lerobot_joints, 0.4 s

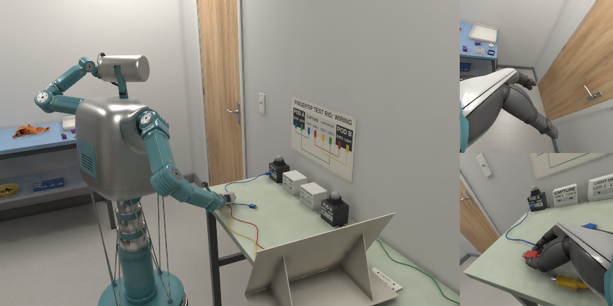R joints -44 55 5 106 -11 17 119, 317 -338 11, 29 79 -54, 94 -34 0, 6, tips 17 32 124, 16 62 125, 6 44 70. L joints 92 133 -40 131 -71 72 -74, 280 459 484, 72 -46 -52, -33 -88 33, 96, tips 15 12 123, 21 -106 124, 4 -106 125. Torso joints 335. Base. Camera -715 -1604 849, 61 71 -35, 75 -66 -4
{"right_j1.pos": -43.9, "right_j2.pos": 54.8, "right_j3.pos": 5.5, "right_j4.pos": 106.1, "right_j5.pos": -11.0, "right_j6.pos": 16.7, "right_j7.pos": 118.8, "right_grip.pos": 6, "right_thumb_x.pos": 16.5, "right_thumb_y.pos": 32.3, "right_thumb_z.pos": 124.1, "right_index_x.pos": 15.7, "right_index_y.pos": 61.9, "right_index_z.pos": 124.8, "right_middle_x.pos": 6.4, "right_middle_y.pos": 43.9, "right_middle_z.pos": 69.5, "left_j1.pos": 92.4, "left_j2.pos": 132.8, "left_j3.pos": -40.2, "left_j4.pos": 131.4, "left_j5.pos": -71.2, "left_j6.pos": 72.4, "left_j7.pos": -73.7, "left_grip.pos": 100, "left_thumb_x.pos": 15.1, "left_thumb_y.pos": 11.9, "left_thumb_z.pos": 123.1, "left_index_x.pos": 21.2, "left_index_y.pos": -105.6, "left_index_z.pos": 124.3, "left_middle_x.pos": 4.0, "left_middle_y.pos": -106.2, "left_middle_z.pos": 125.3, "t1.pos": 334.8, "forward.pos": 0.0, "left.pos": 0.0, "turn_left.pos": 0.0}

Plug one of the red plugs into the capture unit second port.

{"right_j1.pos": -48.3, "right_j2.pos": 56.4, "right_j3.pos": 9.7, "right_j4.pos": 109.9, "right_j5.pos": -9.7, "right_j6.pos": 15.1, "right_j7.pos": 119.6, "right_grip.pos": 0, "right_thumb_x.pos": 16.1, "right_thumb_y.pos": 38.2, "right_thumb_z.pos": 122.6, "right_index_x.pos": 16.5, "right_index_y.pos": 57.5, "right_index_z.pos": 123.2, "right_middle_x.pos": 6.6, "right_middle_y.pos": 43.9, "right_middle_z.pos": 64.8, "left_j1.pos": 92.5, "left_j2.pos": 132.8, "left_j3.pos": -40.2, "left_j4.pos": 131.4, "left_j5.pos": -71.2, "left_j6.pos": 72.4, "left_j7.pos": -73.7, "left_grip.pos": 100, "left_thumb_x.pos": 15.1, "left_thumb_y.pos": 11.9, "left_thumb_z.pos": 123.1, "left_index_x.pos": 21.2, "left_index_y.pos": -105.6, "left_index_z.pos": 124.3, "left_middle_x.pos": 4.0, "left_middle_y.pos": -106.1, "left_middle_z.pos": 125.3, "t1.pos": 334.8, "forward.pos": -0.1, "left.pos": -0.2, "turn_left.pos": 0.0}
